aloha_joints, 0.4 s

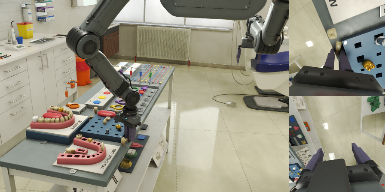R joints 32 -2 -3 69 2 -101 2, 605 -213 305, 0 0 -100, 0 -100 0, 94. L joints -33 33 -22 90 -18 -44 19, 115 310 9, 0 0 -100, 51 86 0, 19. Torso joints 787. Base. Camera -1032 -28 690, 91 22 -37, 24 -97 3
[-0.578, 0.581, -0.379, 1.571, -0.322, -0.777, 0.340, 0.20, 0.557, -0.029, -0.061, 1.208, 0.036, -1.765, 0.032, 1.00, 0.787, 0.000, 0.000, 0.000]

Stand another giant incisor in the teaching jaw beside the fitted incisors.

[-0.578, 0.581, -0.379, 1.570, -0.322, -0.776, 0.340, 0.12, 0.557, -0.030, -0.061, 1.208, 0.036, -1.765, 0.032, 1.00, 0.787, 0.000, 0.000, 0.000]
